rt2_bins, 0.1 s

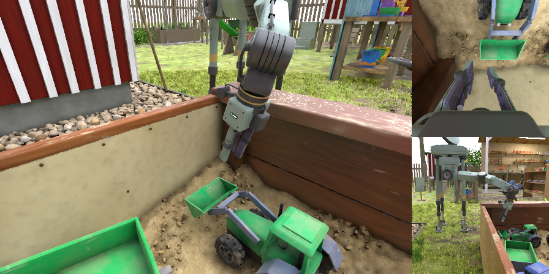R 679 450 315, 0 -31 -95, 100 -1 0, 30. Camera 1067 748 602, -63 -62 -46, -70 71 0

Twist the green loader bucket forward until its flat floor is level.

0 128 128 124 128 128 128 191
